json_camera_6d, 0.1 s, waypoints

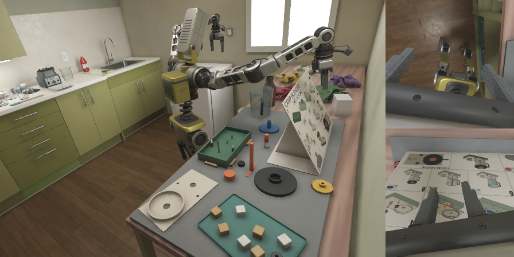R 577 -192 968, 28 85 45, -33 53 -78, 38. L 181 -577 1620, 12 87 47, 51 35 -78, 110. Base. Camera 1589, -12 -88 -47
{"right": {"position": [0.577, -0.192, 0.968], "rotation": [0.902, -0.071, -0.427, -0.330, 0.526, -0.784], "gripper": 0.038}, "left": {"position": [0.181, -0.577, 1.620], "rotation": [0.850, -0.332, 0.409, 0.514, 0.352, -0.782], "gripper": 0.110}, "base": [0.000, 0.000, 0.000]}

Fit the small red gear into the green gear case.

{"right": {"position": [0.616, -0.270, 1.033], "rotation": [0.724, -0.182, -0.666, -0.567, 0.393, -0.724], "gripper": 0.038}, "left": {"position": [0.181, -0.577, 1.621], "rotation": [0.850, -0.332, 0.409, 0.514, 0.352, -0.782], "gripper": 0.110}, "base": [0.000, 0.000, 0.000]}
